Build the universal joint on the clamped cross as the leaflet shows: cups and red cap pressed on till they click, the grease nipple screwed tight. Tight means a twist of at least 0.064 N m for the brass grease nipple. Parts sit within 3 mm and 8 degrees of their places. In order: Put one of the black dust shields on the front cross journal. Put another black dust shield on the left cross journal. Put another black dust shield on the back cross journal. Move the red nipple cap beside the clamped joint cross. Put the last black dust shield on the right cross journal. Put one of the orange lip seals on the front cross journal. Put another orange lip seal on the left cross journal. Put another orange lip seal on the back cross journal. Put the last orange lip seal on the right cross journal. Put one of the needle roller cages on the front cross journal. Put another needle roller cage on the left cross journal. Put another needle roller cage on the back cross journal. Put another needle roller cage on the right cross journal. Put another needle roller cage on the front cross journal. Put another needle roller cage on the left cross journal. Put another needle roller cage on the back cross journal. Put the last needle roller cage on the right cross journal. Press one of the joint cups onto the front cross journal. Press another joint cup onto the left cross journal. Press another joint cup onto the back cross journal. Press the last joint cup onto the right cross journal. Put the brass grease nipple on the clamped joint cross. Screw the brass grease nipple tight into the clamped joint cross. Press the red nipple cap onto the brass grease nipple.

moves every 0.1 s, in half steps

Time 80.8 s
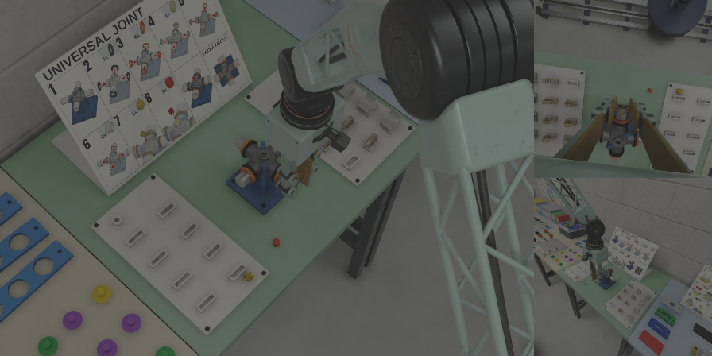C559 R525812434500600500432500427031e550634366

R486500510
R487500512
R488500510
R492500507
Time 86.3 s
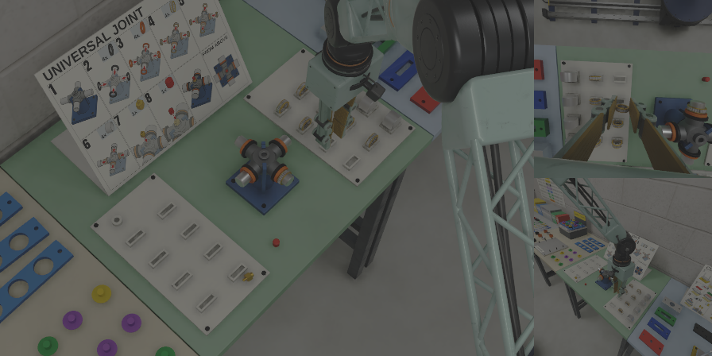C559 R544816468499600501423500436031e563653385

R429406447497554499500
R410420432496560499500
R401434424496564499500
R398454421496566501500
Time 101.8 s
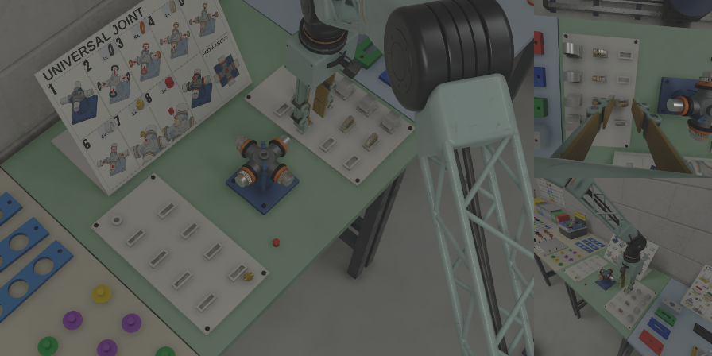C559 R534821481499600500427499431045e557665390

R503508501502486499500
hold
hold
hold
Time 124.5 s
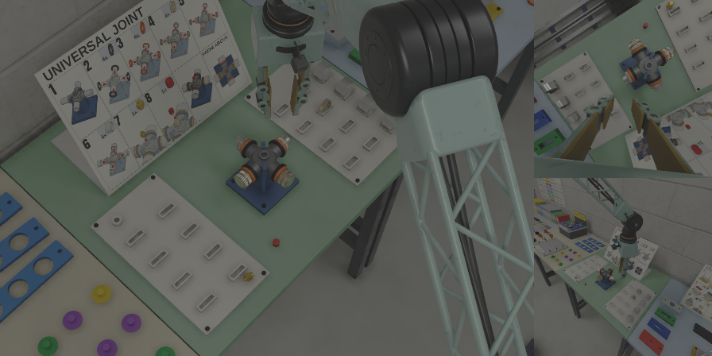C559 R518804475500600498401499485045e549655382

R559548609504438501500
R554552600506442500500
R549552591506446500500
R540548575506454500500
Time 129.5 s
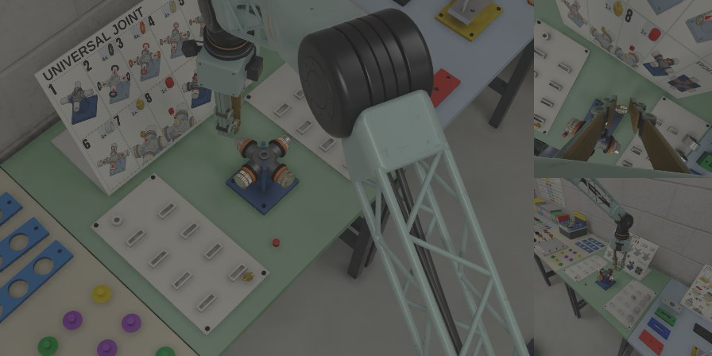C559 R492813470500600500540500592031e533663381

R491496465498568501500
R501496477498550501500
R505500490498530501500
R503500497498514501500
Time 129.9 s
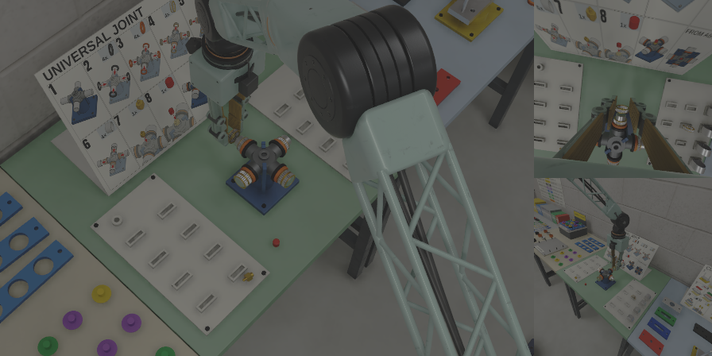C559 R492812465499600500567500574031e532659378

hold
hold
hold
R505500496
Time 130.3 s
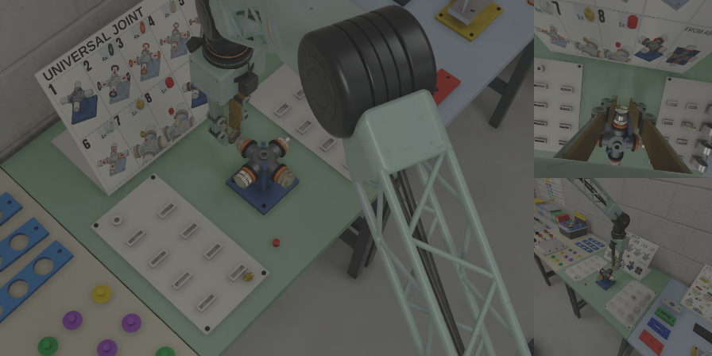C559 R492812465499600500568501574031e532659378

R508500493
R510498491
R512498490
R512500490499500498500
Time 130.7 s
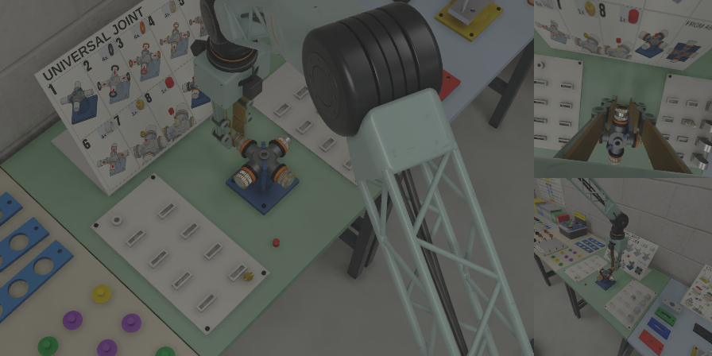C559 R494812464499600500568500574031e533657377

R508500493
R506500494
R505500496
hold
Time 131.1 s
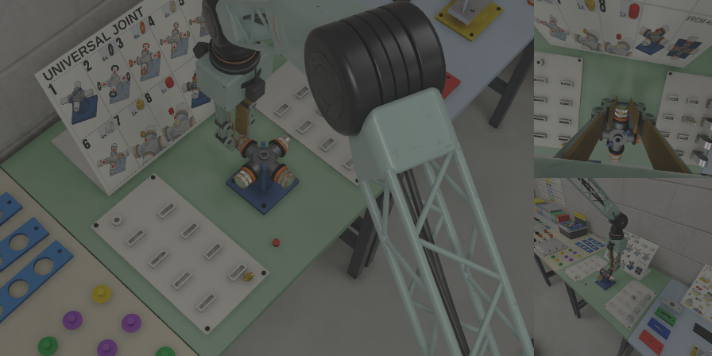C559 R495812462500600500568500574031e534656377

hold
R500500500
hold
R500500500500500500514
R500500500500500500513
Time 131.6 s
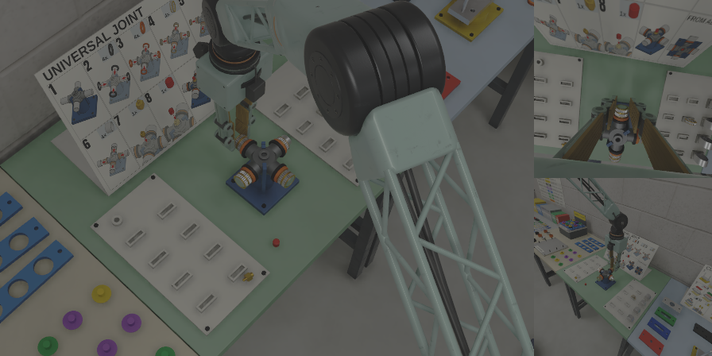C559 R495812462500600500568500574031e534656377

hold
hold
hold
hold
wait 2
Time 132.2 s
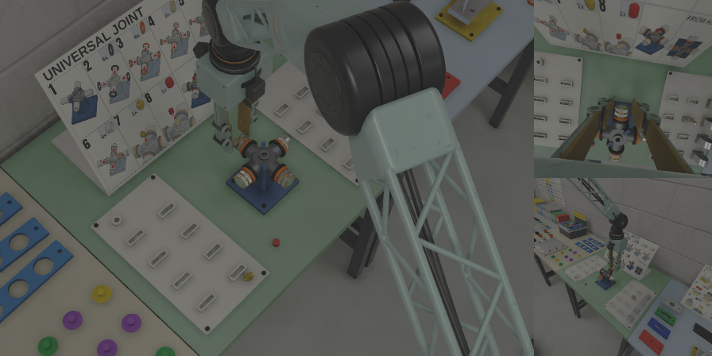C559 R495812462500600500568500574044e534656377

R504482501500490500500
R509462501500476500500
R524448503500454500500
R538450507500434500500
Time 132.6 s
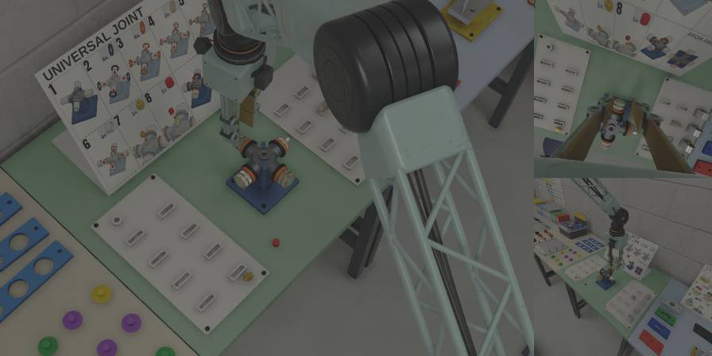C559 R498805463500600500548500588044e536652375

R548464512500424500500
R551476516500424500500
R552490518497426499500
R552496519497426499500
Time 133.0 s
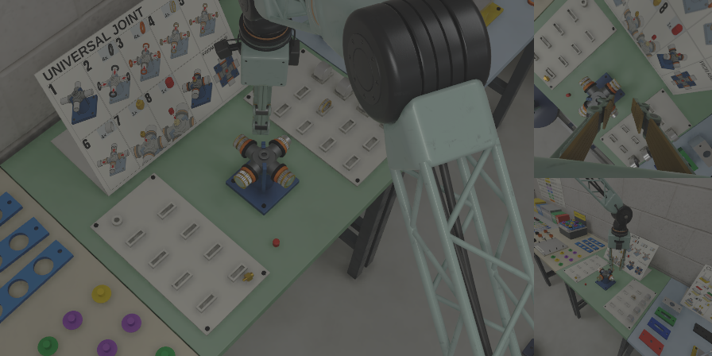C559 R509800466500600500495500600044e543648375

R551502522499424498500
R551506524500424500500
R549510524500424500500
R551514528502426499500
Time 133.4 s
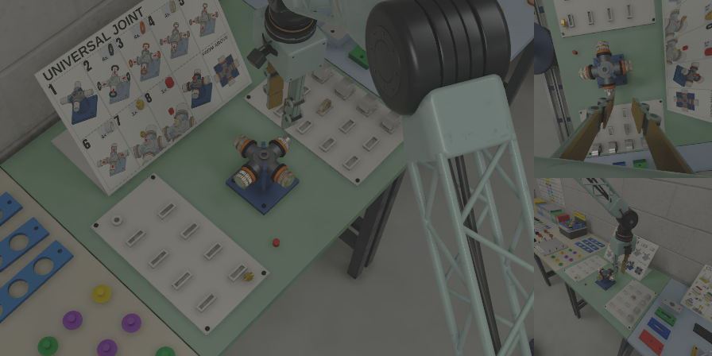C559 R520802471499600500443500582044e549649378

R549516529502424499500
R547518529501424497500
R547522531501424497500
R546524534502424499500
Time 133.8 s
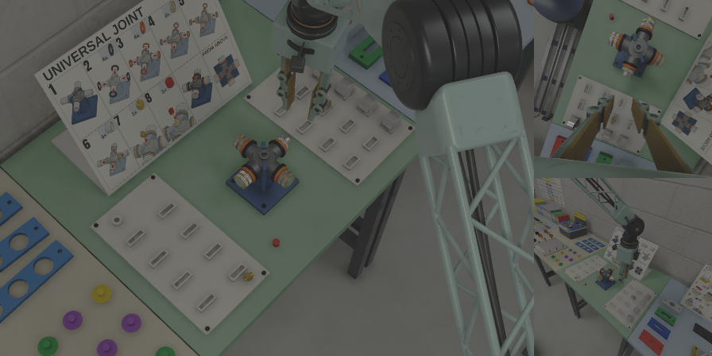C559 R529806477500600500408500539044e555653383

R547526536502424499500
R545530538502422499500
R543532539502422499500
R542534539502422499500
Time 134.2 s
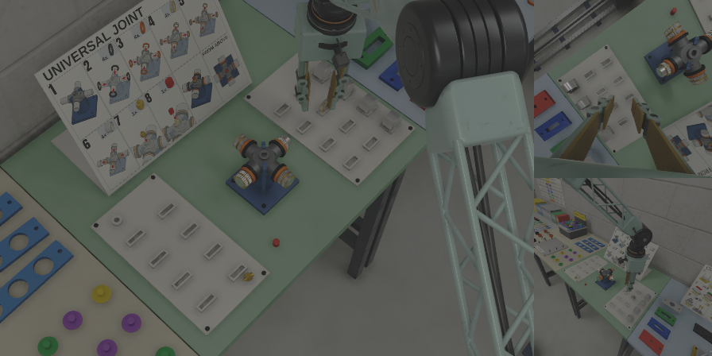C559 R538811484500600499400500490044e560661389

R538536541502422499500
R533538538502426499500
R529538533502434499500
R518530524504446499500
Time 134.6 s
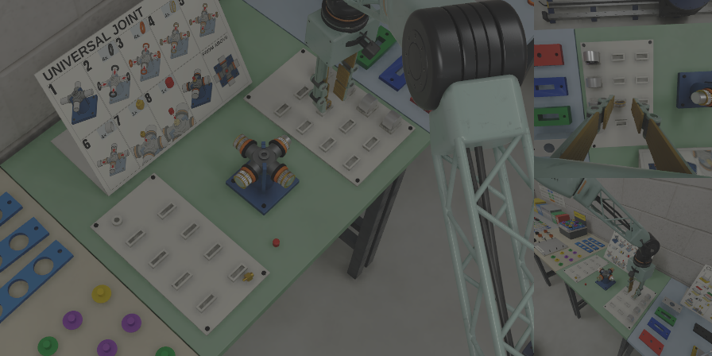C559 R546819493500600499423499436044e564671395

R509524514504462499500
R504512505504480499500
hold
hold
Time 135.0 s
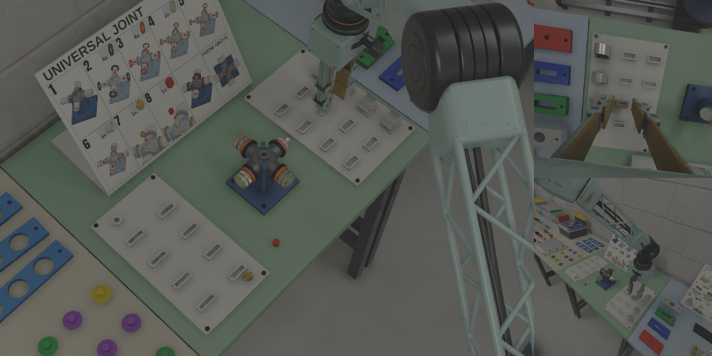C559 R546822494500600500432500426044e564673396

R500498500500500500500
R500500500
hold
hold
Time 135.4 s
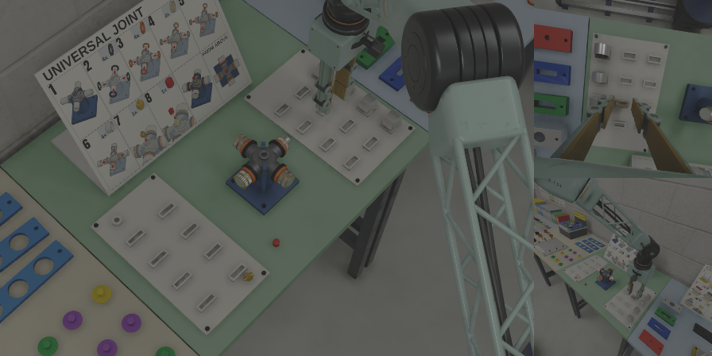C559 R546822494500600500432500426044e564673396

R500510500
R500522500
R500532500
R500532500
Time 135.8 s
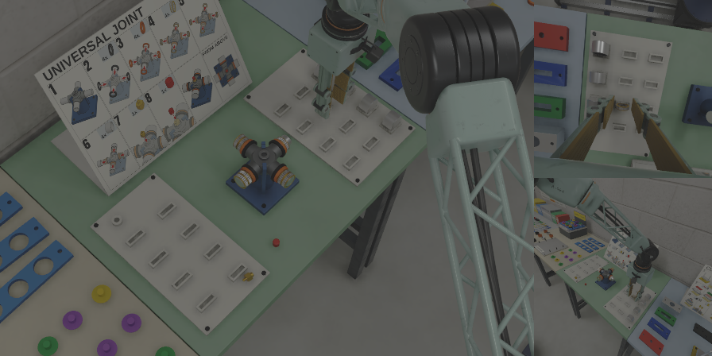C559 R546826494500600499432500426044e564676397

R498522501
R498512501
R500504500
hold
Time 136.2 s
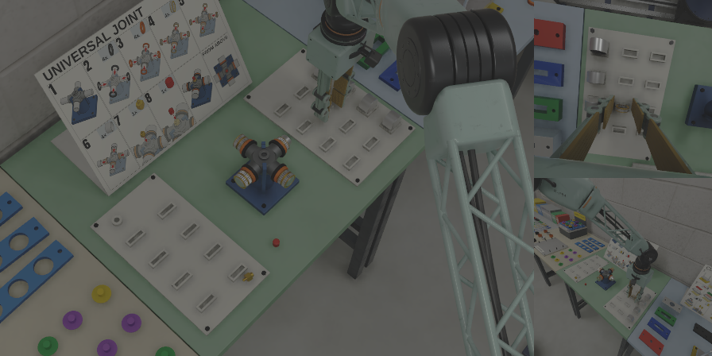C559 R546829494500600500432500426044e564678398

hold
R500500500500500500478
hold
hold
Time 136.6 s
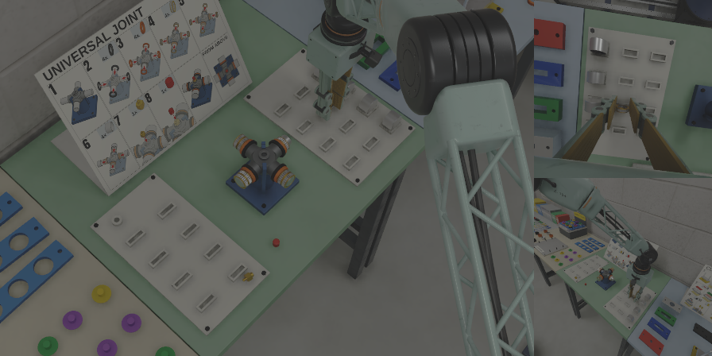C559 R546829494500600500432500426031e564678398

hold
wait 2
R500490500
R499478498500496500500
R493456490500478500500
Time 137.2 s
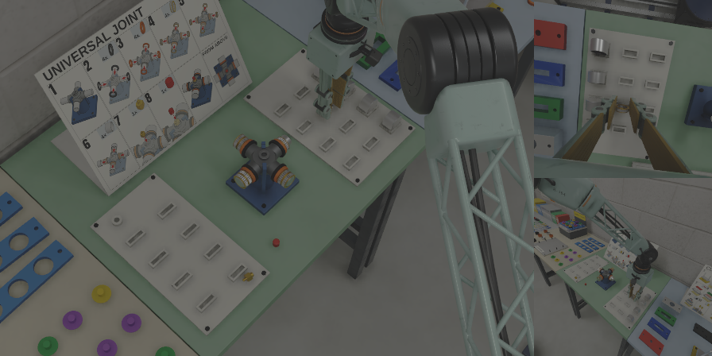C559 R546827494500600500433500426031e564676398

R483442480500456500500
R472440463500434500500
R463450449499418498500
R456462440497410499500
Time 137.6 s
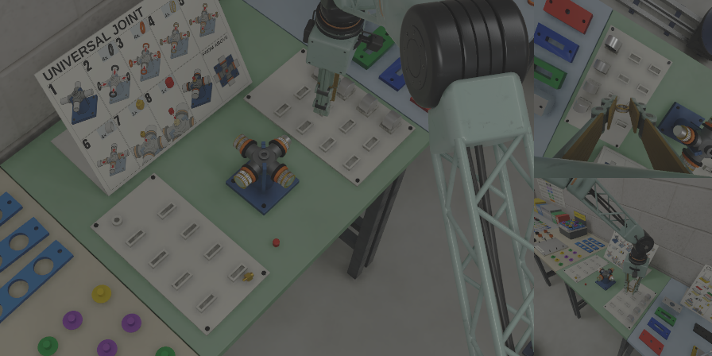C559 R541816487500600502471502404031e561664391

R456468440497410499500
R456478440496410499500
R456484440496410499500
R458492446496416499500
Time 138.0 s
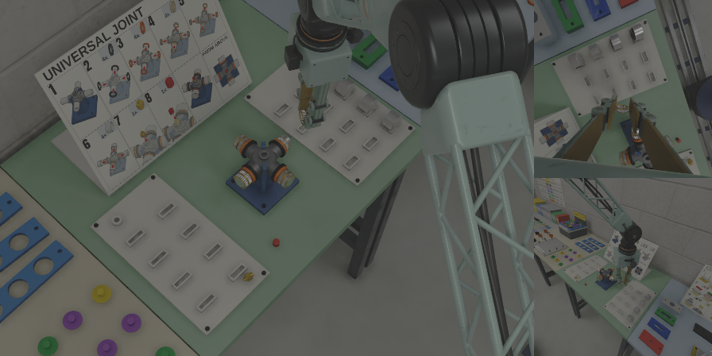C559 R532811474500600501537501407031e556653383

R462498453496426501500
R475508466496446501500
R485512479498464501500
R493508492498482501500
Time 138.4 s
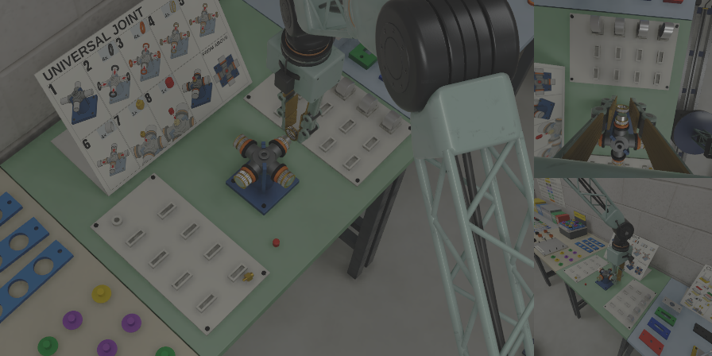C559 R526811467500600501570500428031e552650380

hold
R500500500
hold
hold
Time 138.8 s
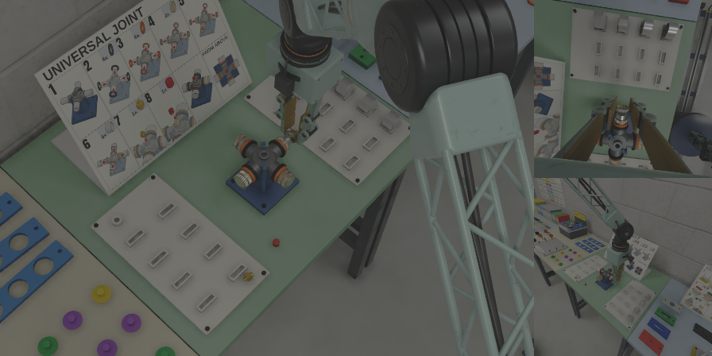C559 R526812466500600500573500432031e552651380

R497500497
R494500494
R491500490
R491500490
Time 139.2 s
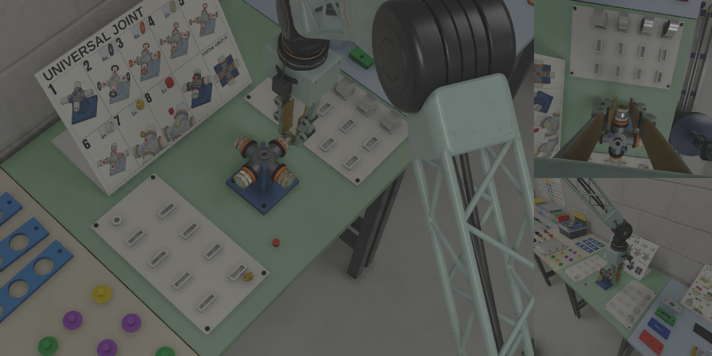C559 R524812465500600500573500432031e551650380

R491498490
R493498492
R494500494
R496500495
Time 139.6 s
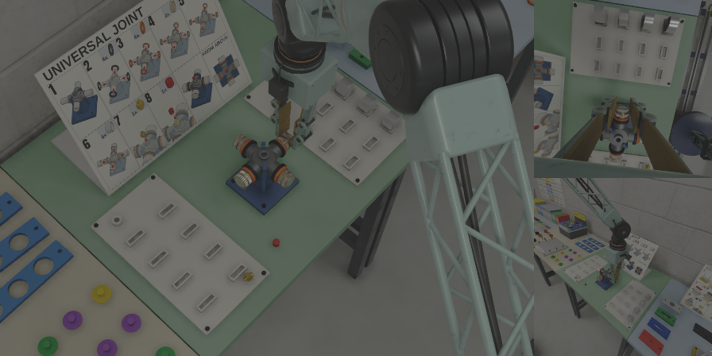C559 R523812463500600500573500432031e550649379

hold
hold
hold
R500500500500500500515
R500500500500500500513
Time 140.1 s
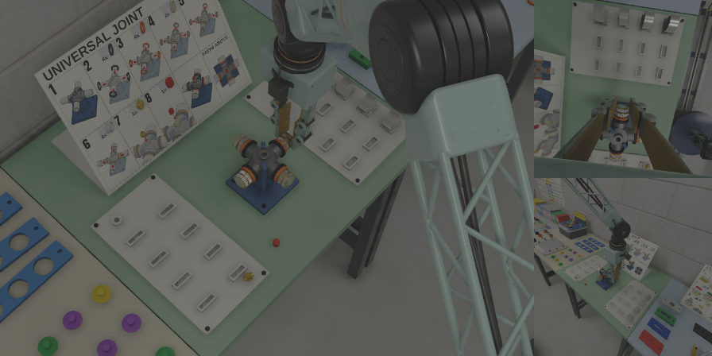C559 R523812463500600500573500432031e550649379

hold
hold
hold
hold
R515496508500512500500
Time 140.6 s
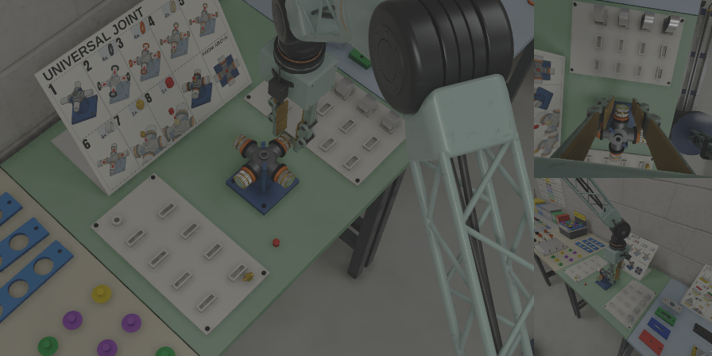C559 R523812463500600500573500432044e550649379

R533492517500530500500
R564492530500550500500
R590498539500568500505
R610506543501578502500
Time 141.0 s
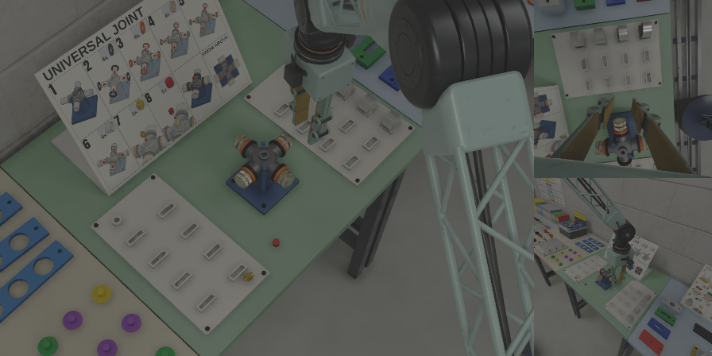C559 R535811469500600500547500412044e557650381

R619510545500584500500
R622514544500584500500
R621518544501584497500
R614520538501580497500
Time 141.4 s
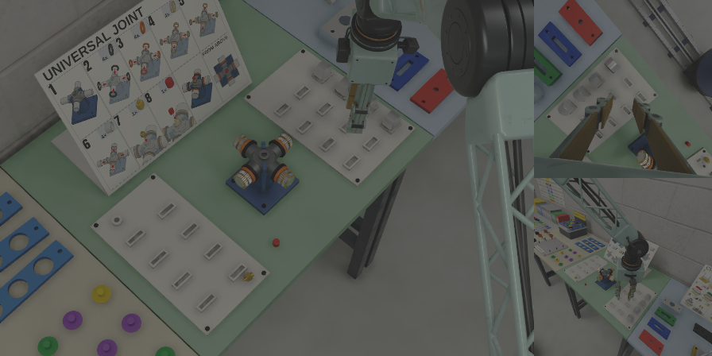C559 R560813478499600499487499401049e573655387

R602520538501576497500
R585522530501566497500
R566524524501554497500
R542522514503538497500
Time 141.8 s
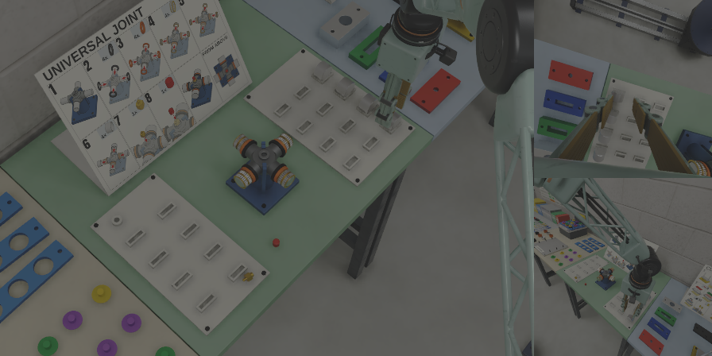C559 R578818484499600499441498419049e584661392

R524518509503526497500
R508512504
R503502501501504497500
hold
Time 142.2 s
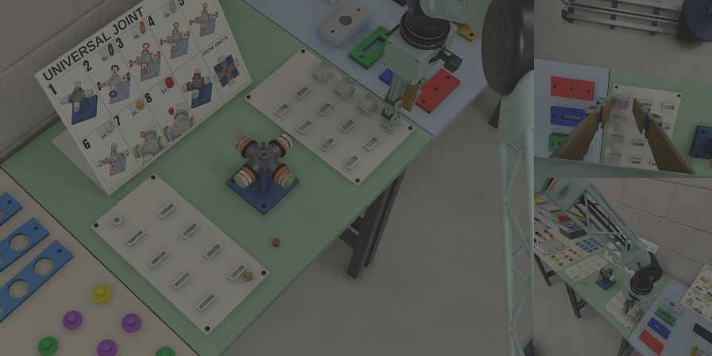C559 R581820485499600500432499427049e586662393

hold
R498518501
R498532501
R498542501
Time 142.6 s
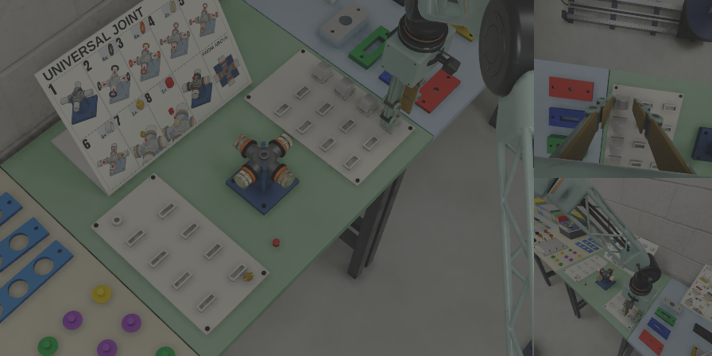C559 R581824485500600500432500427049e585664394

R500534500
R500524500
R500512500
R500502500
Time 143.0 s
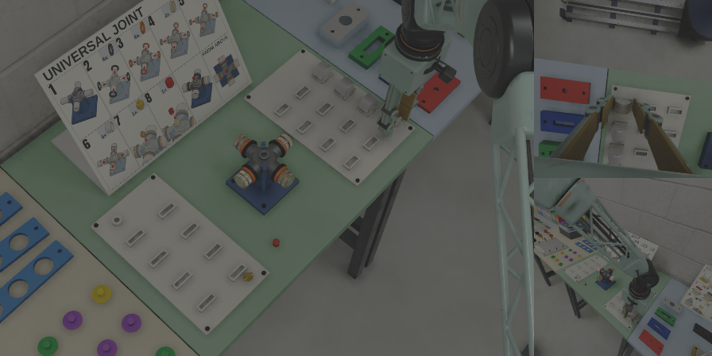C559 R581829485500600500432500427049e585668396

R500500500500500500477
hold
hold
hold
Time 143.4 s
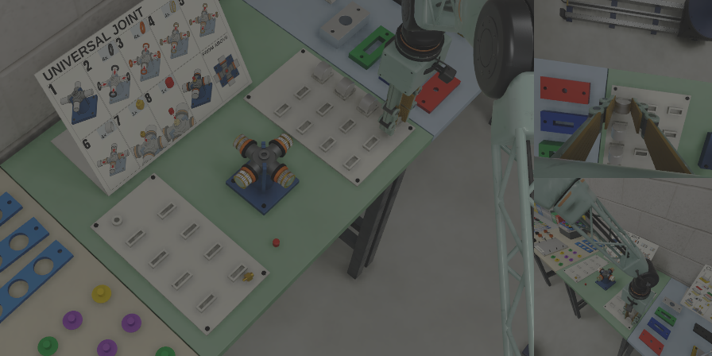C559 R581829485500600500432500427037e585668396

hold
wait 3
R500492500
R497482497
R485472484
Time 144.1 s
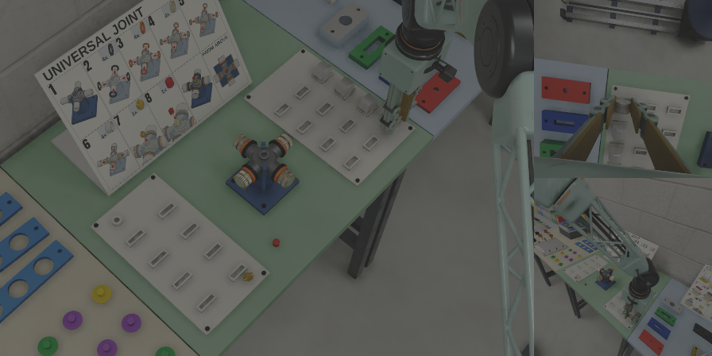C559 R581828485500600500432500427036e585666395

R466468465
R441468437
R421468414
R408472401
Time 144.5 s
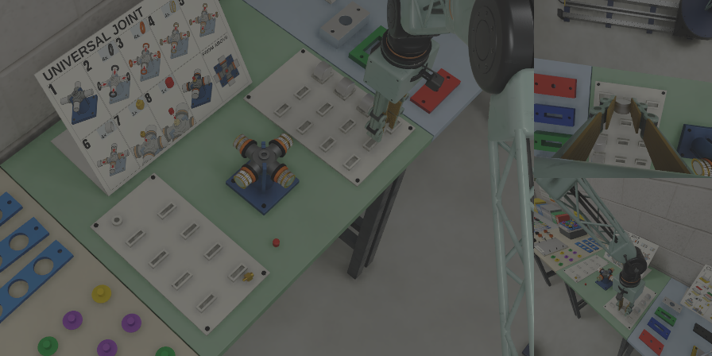C559 R570821474500600502432501427036e578654388

R403474398
R403478398
R403480398
R405482402
